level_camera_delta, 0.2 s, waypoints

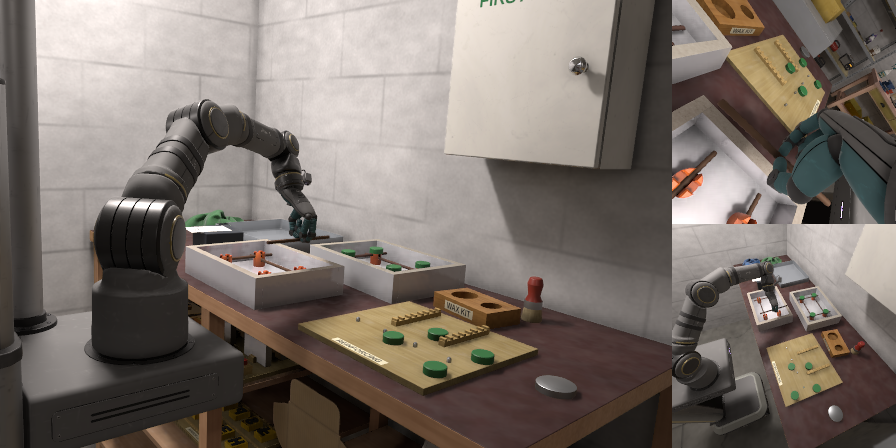R -65 252 1227, -12 99 4, 61 11 -78, 0, tips 14 30 90, 16 46 91, 6 37 54. Camera 1199, 1 17 99, 100 -6 0

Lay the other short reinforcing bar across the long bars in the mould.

R470530530499501499501t501504499i500496498m500500500
